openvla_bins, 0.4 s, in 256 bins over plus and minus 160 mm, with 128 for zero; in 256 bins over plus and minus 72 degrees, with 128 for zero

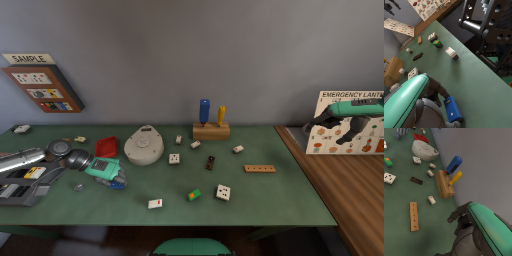R 423 21 409, 1 73 68, -77 -43 47, 43, tips 15 7 125, 15 87 125, 6 44 74, -10 40 66, -22 39 59. L -291 219 499, 1 73 69, -100 0 2, 30, tips 15 -13 125, 15 -74 125, 6 -44 74, -10 -40 66, -22 -39 59. Base. Head 0 38. Camera 538, 0 -72 -70

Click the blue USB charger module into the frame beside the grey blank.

128 128 128 128 128 128 116 128 128 128 128 128 128 128 128 128 128 128 128 128 128 128 128 127 127 128 128 128 31 129 118 126 130 137 126 128 128 126 128 128 127 129 128 126 128 128 128 128 128
